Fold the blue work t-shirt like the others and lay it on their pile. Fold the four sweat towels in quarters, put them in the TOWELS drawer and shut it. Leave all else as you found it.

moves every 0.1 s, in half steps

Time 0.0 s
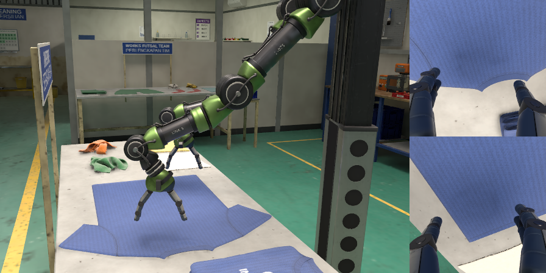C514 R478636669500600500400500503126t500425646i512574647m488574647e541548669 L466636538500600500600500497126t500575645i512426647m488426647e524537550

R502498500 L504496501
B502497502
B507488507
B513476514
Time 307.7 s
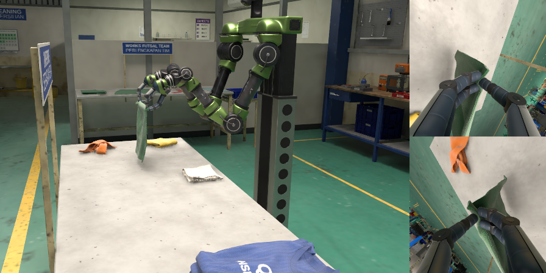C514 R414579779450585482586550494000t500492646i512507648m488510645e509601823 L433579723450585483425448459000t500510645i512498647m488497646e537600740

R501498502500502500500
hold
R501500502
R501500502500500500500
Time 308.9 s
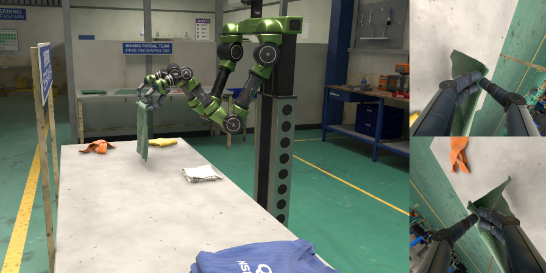C514 R414579779450584482586550493000t500492646i512507648m488510645e508601823 L433579723450585483425448459000t500510645i512498647m488497646e537600740

hold
hold
hold
hold
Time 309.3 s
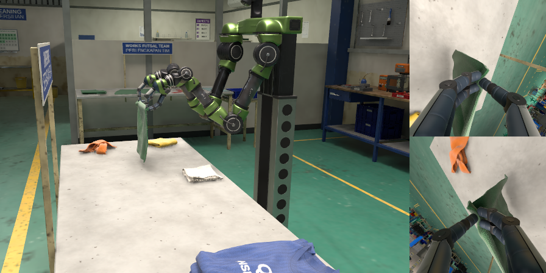C514 R414579779450584482586550493000t500492646i512507648m488510645e508601823 L433579723450585483425448459000t500510645i512498647m488497646e537600740

hold
hold
hold
hold
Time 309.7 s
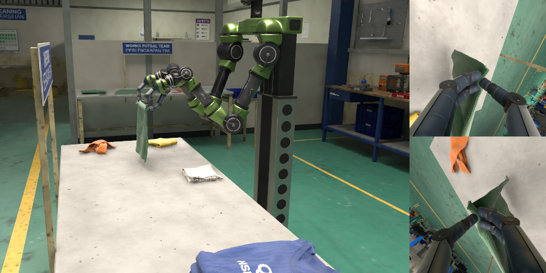C514 R414579779450584482586550493000t500492646i512507648m488510645e508601823 L433579723450585483425448459000t500510645i512498647m488497646e537600740

hold
hold
hold
hold
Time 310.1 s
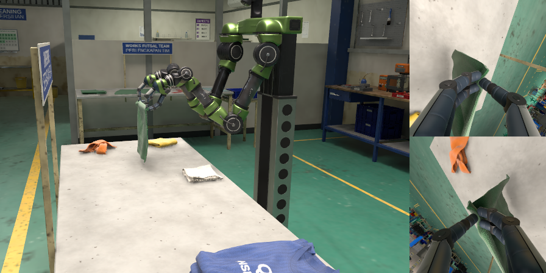C514 R414579779450584482586550493000t500492646i512507648m488510645e508601823 L433579723450585483425448459000t500510645i512498647m488497646e537600740

hold
R490500497 L491500496
R477502492502498501500 L478502490498500499500
R466502487 L469502486498502499500
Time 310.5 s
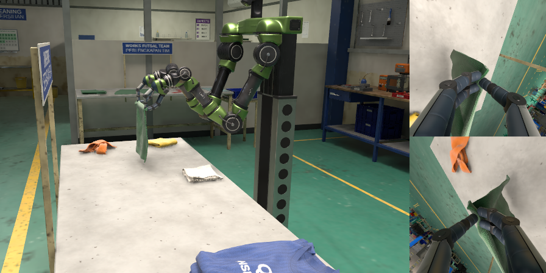C514 R412579779450585482586550494000t500492646i512507648m488510645e507601822 L431579723450585483425448460000t500510645i512498647m488497646e536600739

R462502486502496501500 L463502484
R465504485502496501500 L465504485
R468504488504496501500 L469506486498502499500
R476506490503496503500 L476508490498504499500
